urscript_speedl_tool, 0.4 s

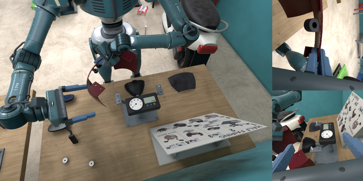R -175 441 198, 87 31 38, 40 1 -92, 110. L -198 537 458, -70 71 9, -61 -66 44, 5. Base. Camera 786, 1 88 48, 100 -1 0

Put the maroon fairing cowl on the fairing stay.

speedl(in_tool([0.000, 0.000, 0.000, 0.00, 0.00, 0.00]), a=5) # right
rq_move(0) # right
speedl(in_tool([-0.121, -0.011, -0.113, -0.19, -0.49, 0.52]), a=5) # left
rq_move(254) # left
set_base([0.000, 0.000, 0.000])
